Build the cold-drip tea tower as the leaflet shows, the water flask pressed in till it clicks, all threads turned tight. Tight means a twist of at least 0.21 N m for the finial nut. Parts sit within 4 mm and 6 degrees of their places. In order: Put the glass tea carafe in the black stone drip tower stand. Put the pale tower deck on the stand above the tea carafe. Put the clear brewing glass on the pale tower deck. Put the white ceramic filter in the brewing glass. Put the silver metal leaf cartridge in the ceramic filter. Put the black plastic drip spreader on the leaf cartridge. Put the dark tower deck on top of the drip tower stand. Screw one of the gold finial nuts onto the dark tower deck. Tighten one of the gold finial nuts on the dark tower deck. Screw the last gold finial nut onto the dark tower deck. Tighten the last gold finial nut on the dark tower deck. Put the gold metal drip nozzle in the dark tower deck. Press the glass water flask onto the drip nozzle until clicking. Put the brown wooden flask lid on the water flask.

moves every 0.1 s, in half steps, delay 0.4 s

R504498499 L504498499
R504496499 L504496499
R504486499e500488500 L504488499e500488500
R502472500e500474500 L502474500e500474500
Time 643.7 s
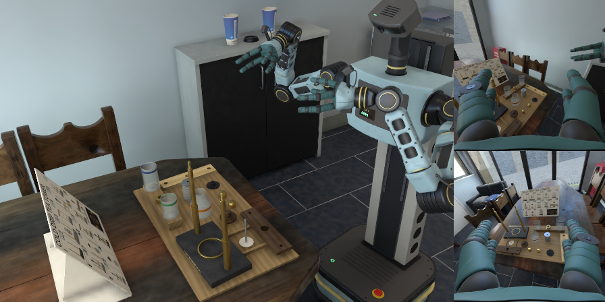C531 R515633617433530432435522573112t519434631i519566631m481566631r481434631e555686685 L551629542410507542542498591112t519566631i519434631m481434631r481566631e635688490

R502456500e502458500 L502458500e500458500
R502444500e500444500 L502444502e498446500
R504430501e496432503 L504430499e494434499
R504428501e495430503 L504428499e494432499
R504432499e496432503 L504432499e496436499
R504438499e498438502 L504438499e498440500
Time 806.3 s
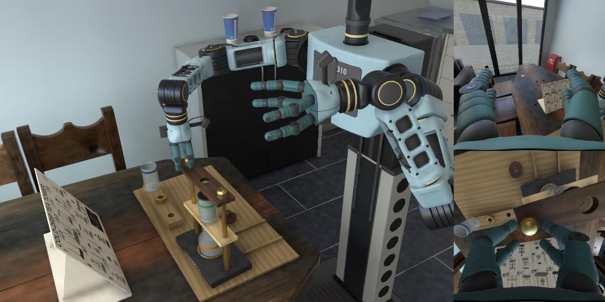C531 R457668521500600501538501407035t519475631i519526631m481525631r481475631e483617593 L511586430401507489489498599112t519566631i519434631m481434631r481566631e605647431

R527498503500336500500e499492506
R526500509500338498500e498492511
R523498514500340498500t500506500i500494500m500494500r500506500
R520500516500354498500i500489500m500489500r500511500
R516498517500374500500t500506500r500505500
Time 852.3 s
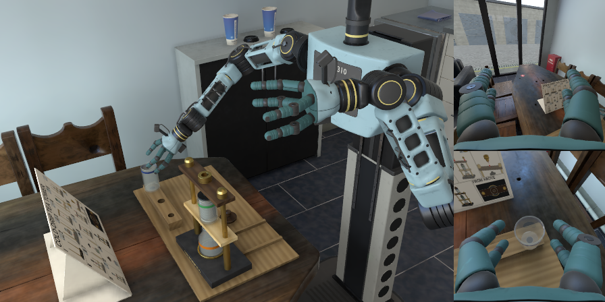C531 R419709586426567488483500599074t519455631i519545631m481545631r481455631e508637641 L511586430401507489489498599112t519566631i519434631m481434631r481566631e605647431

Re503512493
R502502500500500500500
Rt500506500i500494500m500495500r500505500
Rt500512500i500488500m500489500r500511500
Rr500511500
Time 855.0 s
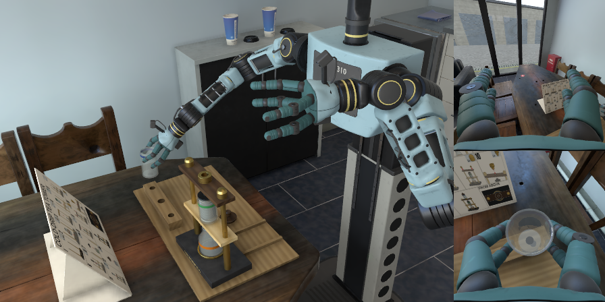C531 R419699582427567487483500599045t519470630i519531631m481532631r481469630e511642641 L511586430401507489489498599112t519566631i519434631m481434631r481566631e605647431

R559394412500486500500e475498477
R561398410500484500500
R563402409502482498500
R566404406502480498500
R568408404500480498500
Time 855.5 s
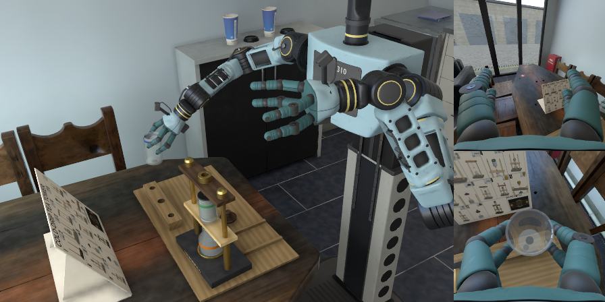C531 R428677567428567483477500597045t519470630i519531631m481532631r481469630e509637642 L511586430401507489489498599112t519566631i519434631m481434631r481566631e605647431

R571412401500478498500
R571416399500476500500t499530489i501454476
R574422397500474500500e453512414
R576426394500470500500e454504409
R578434394502468498500e456500409
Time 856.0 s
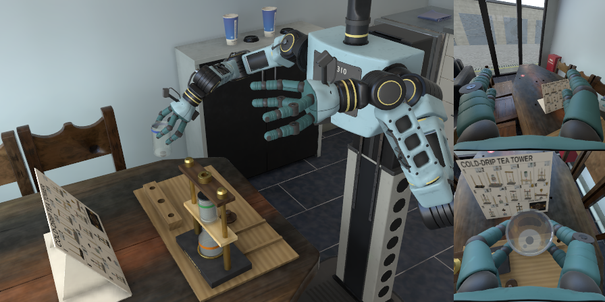C531 R440659549431568475465500594045t520470630i519531631m481532631r481470630e503639635 L511586430401507489489498599112t519566631i519434631m481434631r481566631e605647431

R580442393502466498500
R581450391502462498500
R583460391502460498500
R581476397502460498500
R574494407500462498500
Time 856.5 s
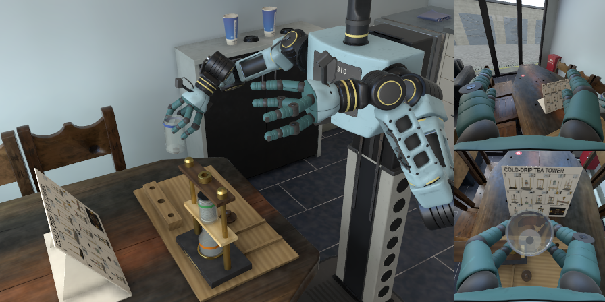C531 R455644528438569463448499586045t519470630i519531630m481532631r481469630e494642618 L511586430401507489489498599112t519566631i519434631m481434631r481566631e605647431

R559520428500470498500e501510457
R541542451500478500500e507516482
R523546475
R512540491
hold
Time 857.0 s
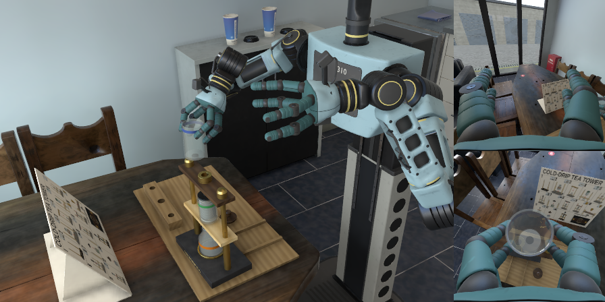C531 R470639507450571450428499570045t519470630i519531630m481532631r481469630e490642600 L511586430401507489489498599112t519566631i519434631m481434631r481566631e605647431

hold
hold
hold
hold
hold
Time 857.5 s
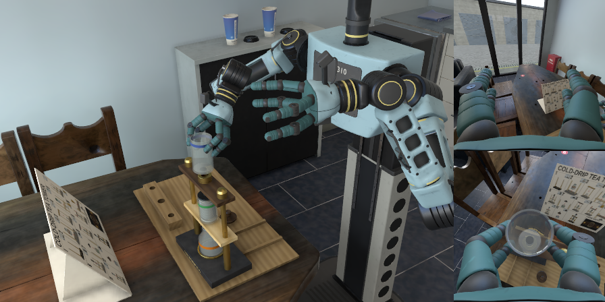C531 R474646502454571446424499564045t519470630i519531630m481532631r481469630e491644598 L511586430401507489489498599112t519566631i519434631m481434631r481566631e605647431

hold
R501500506
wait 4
R500498502500500498500
R501498504501500496500
R501500504
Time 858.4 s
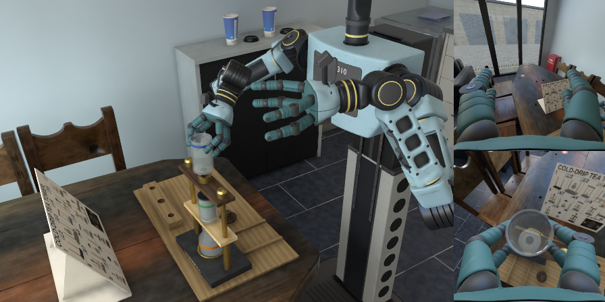C531 R474647502454571446424499564045t519470630i519531630m481532631r481469630e491645598 L511586430401507489489498599112t519566631i519434631m481434631r481566631e605647431

R503504504501500496500
R503508504502500498500
R502510502
R500512502
R500514502
R501514504
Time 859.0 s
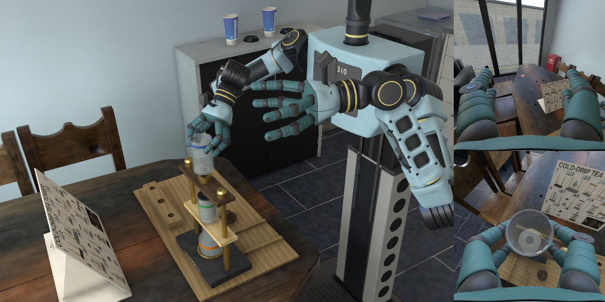C531 R474647503456572447424500564045t519470630i519531630m481532631r481469630e491645598 L511586430401507489489498599112t519566631i519434631m481434631r481566631e605647431

R503514504
R503514504
R502514502
R500514502
R500518502
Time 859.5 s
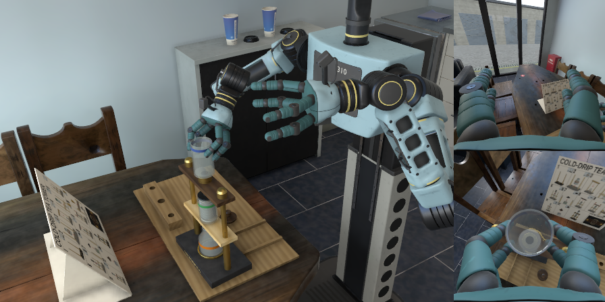C531 R474650503456573447423500564045t519470630i519531630m481532631r481469630e492646599 L511586430401507489489498599112t519566631i519434631m481434631r481566631e605647431

R500522502
R500524502
R498526500
R498524502
hold
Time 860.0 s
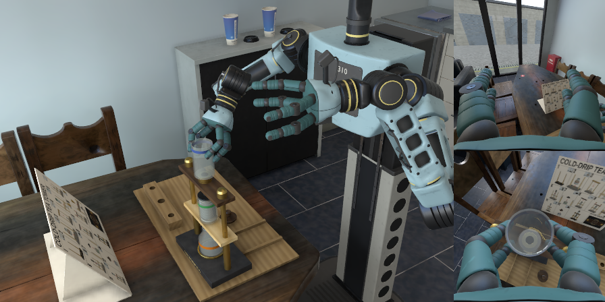C531 R475651503455572447423500564045t519470630i519531630m481532631r481469630e492647600 L512586430401507489489498599112t519566631i519434631m481434631r481566631e605647431

R498500502500500500500
hold
hold
hold
hold
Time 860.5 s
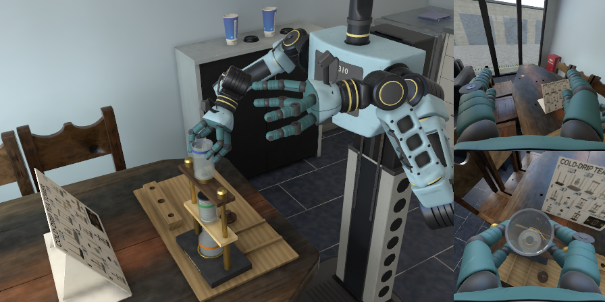C531 R475652503455571446423500564045t519470630i519531630m481531631r481469630e493647600 L512586430401507489489498599112t519566631i519434631m481434631r481566631e605647431

hold
Rt499524493i500463486m500463486r500536486
Rt500508498i500487497m500487497r500513497
Rt500499500i500501500m500501500r500499500
Rt500497500i500503500m500503500r500497500
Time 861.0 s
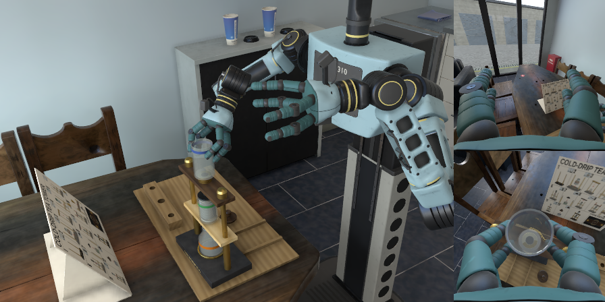C531 R475651503455572447423500564045t519469630i519531631m481532631r481469630e493647600 L511586430401507489489498599112t519566631i519434631m481434631r481566631e605647431

Rt500496500i500504500m500505500r500496500
Rt500487500i500513500m500513500r500487500
Rt499486501i500513500r500486500
Rt499491501i500509500m500508500r500491500
Rt499498500i500503500r500497500
Rt500501500
hold
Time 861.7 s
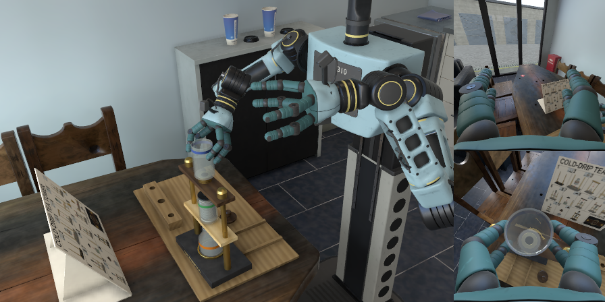C531 R474652503455572447423500564064t519460630i519540631m481540631r481460631e493647600 L511586430401507490489498599112t519566631i519434631m481434631r481566631e605647431

hold
R508488509
R516476519
R530456535
R538446547
R543458548
R542488542502500498500
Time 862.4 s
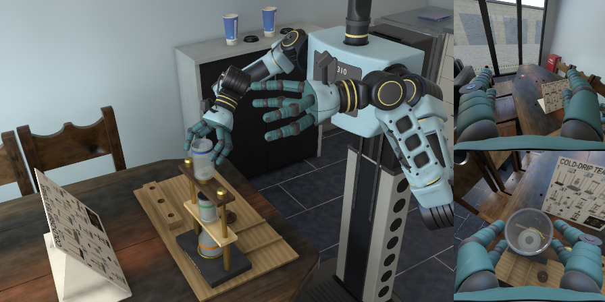C531 R475651503455571446423500564074t519455631i519545631m481545631r481455631e493647600 L511586430401507489489498599112t519566631i519434631m481434631r481566631e605647431

R537536531e515512532
R533580522504500497500t500507500i500493500m500493500r500507500e525526544
R529616521504498497500t500513500i500487500m500487500r500513500e537534558
R526634525504498497500t500513500i500487500m500487500r500513500e545534566
R523642532504498497500t500512500i500488500m500488500r500512500e549530576
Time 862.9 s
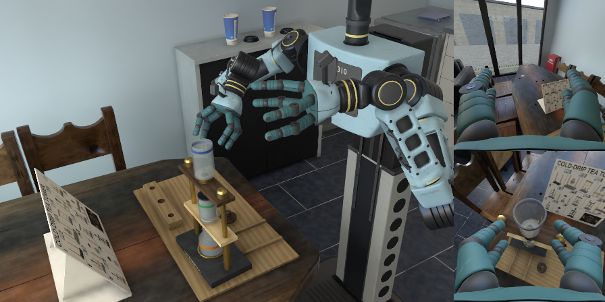C531 R482644511455571446423500564074t519455631i519545631m481545631r481455631e492646603 L511586430401507490489498599112t519566631i519434631m481434631r481566631e605647431

R521642541504498497500t500504500i500494500m500494500r500507500e551520579
R516642548t500515497i500477495m500477495r500523495e552510581
R511640555504498497500t500504499i500494499m500494499r500505499e549502580
R507638562t500516496i500477493m500477493r500523493e547494576
R504636567t500495502i500507502m500508502r500493502e543488571
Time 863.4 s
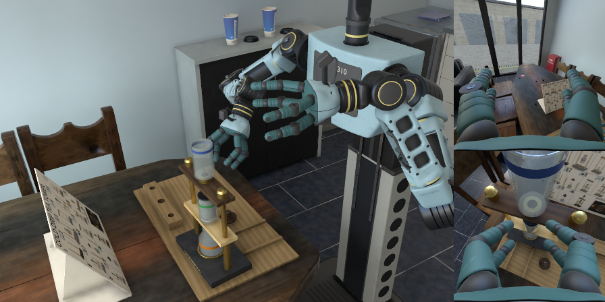C531 R487667515457573448423500564045t519470631i519531631m481531631r481468631e499651614 L511586430401507490489498599112t519566631i519434631m481434631r481566631e605647431

R503634571502500498500
R499630576502498498500
R498628580504498497500
R494624581
R492616571m500501500
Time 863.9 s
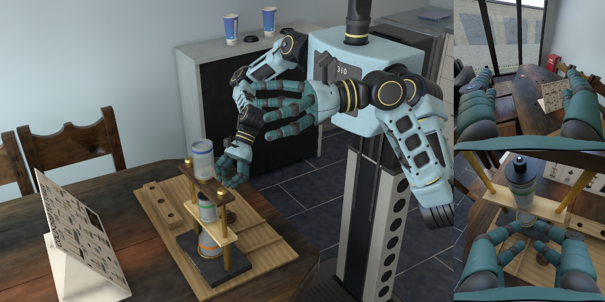C531 R488695526458575448423500563021t519479630i519517629m481517629r481483629e508652629 L511586430401507490489498599112t519566631i519434631m481434631r481566631e605647431

R491602557i500501500e517502513
R493576536
R496550519
R499526506
hold
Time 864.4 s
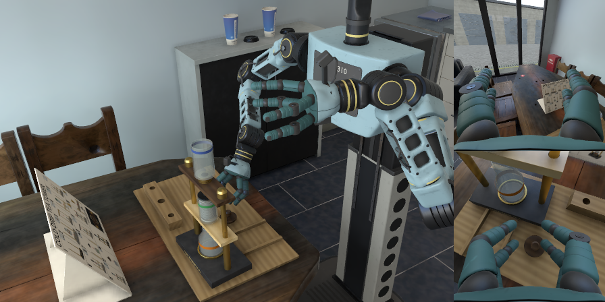C531 R487720540460576449422500563037t519473631i519526631m481527631r481474631e515650639 L511586430401507490489498599112t519566631i519434631m481434631r481566631e605647431

hold
hold
hold
hold
hold
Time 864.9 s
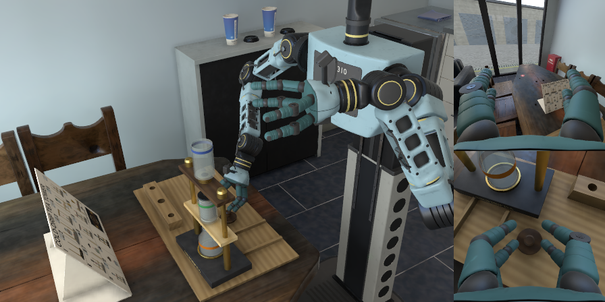C531 R486728543460576449422500563038t519473631i519527631m481527631r481474631e517651639 L511586430401507489489498599112t519566631i519434631m481434631r481566631e605647431

R500500500
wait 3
R499510496502500500500
R496522493
R494528491
R496526493
R497516496
hold
hold
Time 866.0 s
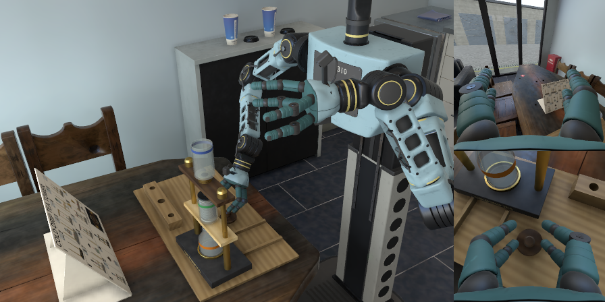C531 R486729543460577450422500563038t519473631i519527631m481527631r481474631e517652638 L511586430401507489489498599112t519566631i519434631m481434631r481566631e605647431

Rt500506500i500494500m500495500r500505500
R502500502t500512500i500488500m500488500r500511500
Rt500512500r500512500
Rt500503499i500497499m500497499r500503499
Rt500507497i500489496m500489496r500511496
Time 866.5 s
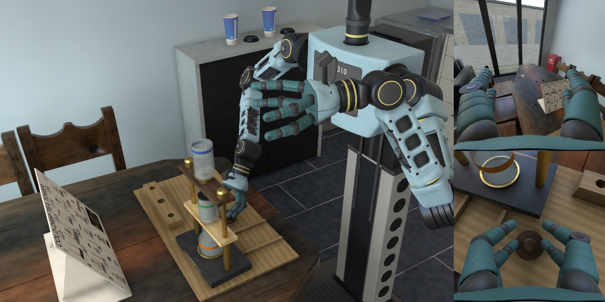C531 R485733542460577450422500563038t519473631i519527631m481527631r481474631e517654636 L511586430401507489489498599112t519566631i519434631m481434631r481566631e605647431

Rt500511495i500482492m500481492r500519492
Rt500515494i500478490m500476490r500523490
Ri500484493r500522490
Rt500504499i500494498m500482493r500518493
Rt500497501i500504502m500492497r500509497
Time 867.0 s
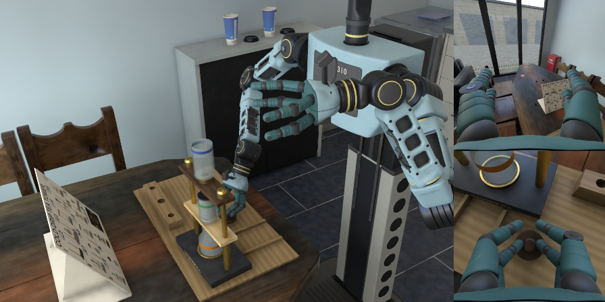C531 R485733542460577450422500563016t519484630i519516630m481518630r481483630e517654636 L511586430401507489489498599112t519566631i519434631m481434631r481566631e605647431

Rt500493503i500510504m500498500r500503500
hold
Rt500498501i500503501m500493498r500507498
Rt500507497i500491496m500484494r500516494
Rt500513494i500482491m500477489r500523489
Rt500510495
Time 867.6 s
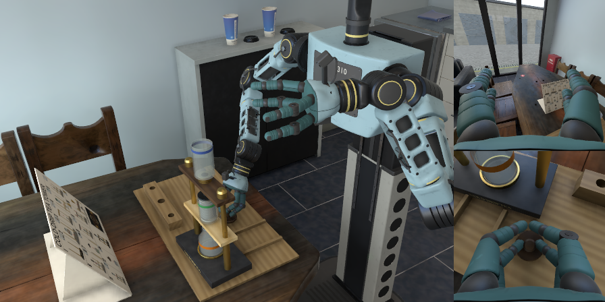C531 R485733542460577450422500563005t519488629i519509628m481517631r481483631e517654636 L511586430401507489489498599112t519566631i519434631m481434631r481566631e605647431

Rt500506497i500490495m500478490
R500492502t500499500i500501500m500488495r500512495
R500478502t500492503i500510504m500498499r500502499
R488456502i500510504
R473432506t500497501i500505502m500493498r500507498
R447412511t500506498i500491496m500484494r500516494
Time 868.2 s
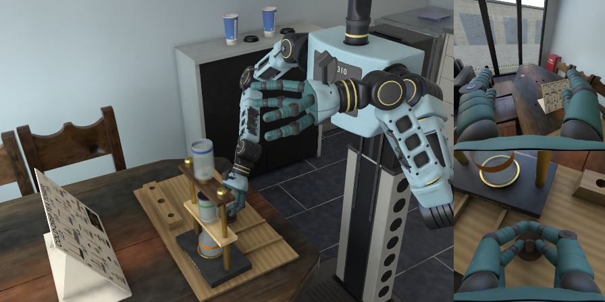C531 R485733542460577450422500563000t519493627i519504626m481516630r481485630e517654636 L511586430401507489489498599112t519566631i519434631m481434631r481566631e605647431

R427400513t500512495i500482491m500477490r500523490
R413394514i500484492
R409390513500500500500i500491495r500522490
R408386511t500499500i500501500m500487495r500513495e465432509
R412384508500502500500t500493503i500510504m500497499r500503499e469438507
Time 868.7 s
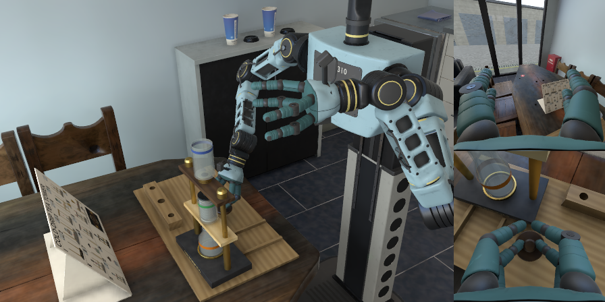C531 R480722543460577450422500563002t519490628i519508627m481517630r481484630e515649638 L511586430401507489489498599112t519566631i519434631m481434631r481566631e605647431

R417378503t500493503i500511504m500498499r500502499
R422376498t500497501i500505502m500493498r500506498
R430370488t500506497i500492496m500484494r500516493
R439368482t500512494i500482491m500477489r500523489
R449366472m500478490
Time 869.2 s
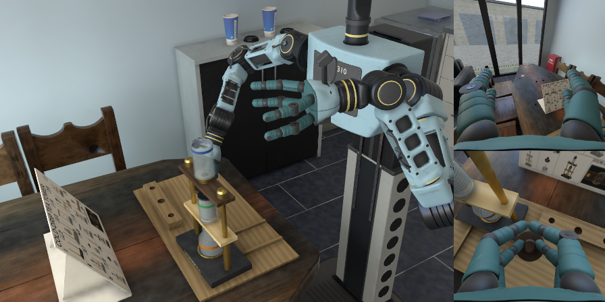C531 R462701545459577451422500563003t519489629i519508627m481517630r481484631e508636641 L511586430401507489489498599112t519566631i519434631m481434631r481566631e605647431

R462364465t500506498i500490496
R476364456t500499501i500500501m500487495r500513495
R489364447t500493503i500510504m500497499r500503499e453490442
R505368438t500493503i500511504m500498500r500502500
R518372429500502500500t500497501i500505502m500494498r500506498
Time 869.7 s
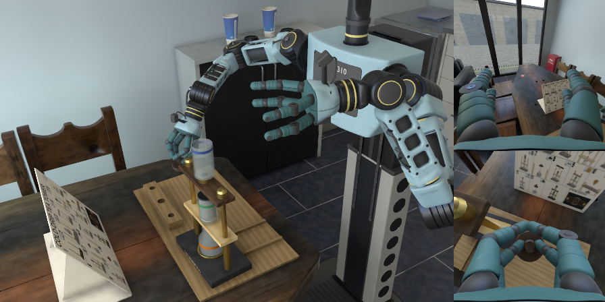C531 R449676542459577451423500564000t519493627i519504625m481516630r481485630e503630639 L511586430401507489489498599112t519566631i519434631m481434631r481566631e605647431

R533380424t500506497i500492496m500484494r500516494
R544386419t500512494i500482491m500477489r500523489
R556394415m500478490
R564400413t500506498i500491495
R571406412t500499501i500500501m500487495r500513495
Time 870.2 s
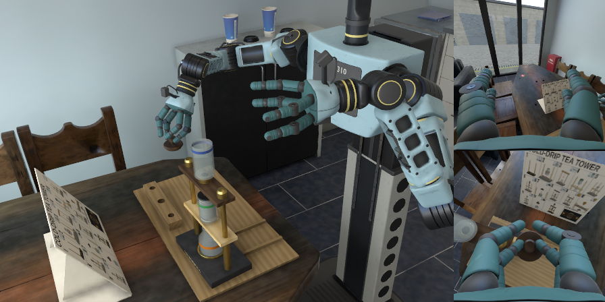C531 R448650530459577451423500564009t519487630i519512629m481517630r481484631e494628629 L511586430401507489489498599112t519566631i519434631m481434631r481566631e605647431

R577414410t500493503i500510504m500497499r500503499e471458390
R578430414t500493503i500510504m500498500r500502500
R574454423t500497501i500505501m500494498r500506498
R561488438t500506498i500492496m500484494r500516494
R544524458t500512494i500483491m500477489r500523489
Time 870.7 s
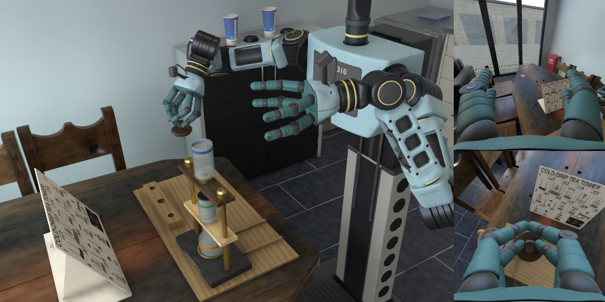C531 R459630513459577451423500564000t519492628i519505626m481516630r481485630e485625609 L511586430401507489489498599112t519566631i519434631m481434631r481566631e605647431

R526544476i500485493m500478490
R514544491t500506498
R506530499t500499501i500500501m500487495r500513495
R502516502t500493503i500510504m500497499r500503499
Rt500493502i500510504m500498499r500502499
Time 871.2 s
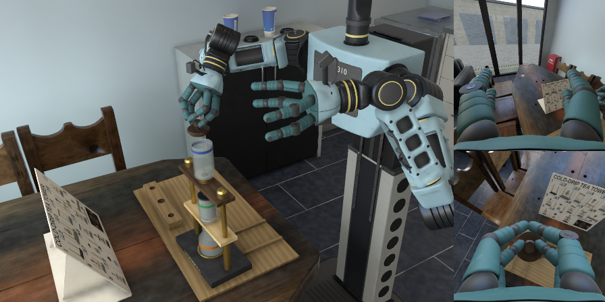C531 R471625500459577452423499564000t519493627i519504625m481516630r481485630e483620593 L511586430401507489489498599112t519566631i519434631m481434631r481566631e605647431

Rt500497501i500505502m500494498r500506498
Rt500506498i500492497m500484494r500516494
Rt500512495i500483492m500477490r500523490
hold
Rt500506497i500490495
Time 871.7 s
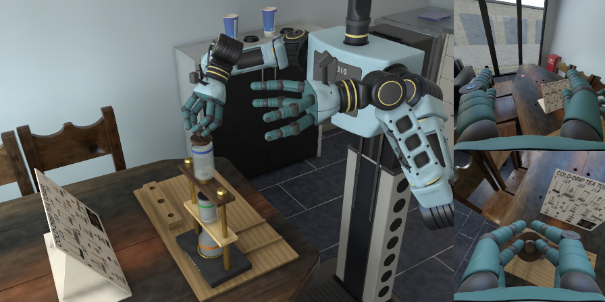C531 R472630499459577451423500564009t519487629i519512629m481517630r481484631e483623593 L511586430401507489489498599112t519566631i519434631m481434631r481566631e605647431

R503498504t500499501i500500499m500487495r500513495
R503498505t500493503i500509503m500497499r500503499
Rt500492502i500510503m500498499r500502499
Rt500497501i500505502m500494498r500506498
Rt500506498i500492497m500484494r500516494
Rt500512495i500483492m500477490r500522490
hold
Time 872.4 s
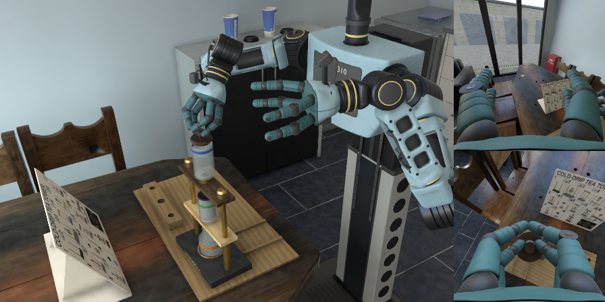C531 R472630499459577451423500564000t519491628i519506627m481517630r481484631e483623593 L511586430401507489489498599112t519566631i519434631m481434631r481566631e605647431

Ri500491495
R498500502t500499500i500500501m500487495r500513494
Rt500493503i500510504m500497499r500503499
R498502502t500492503i500510504m500498499r500502499
R501506504t500497502i500505502m500494498r500506498
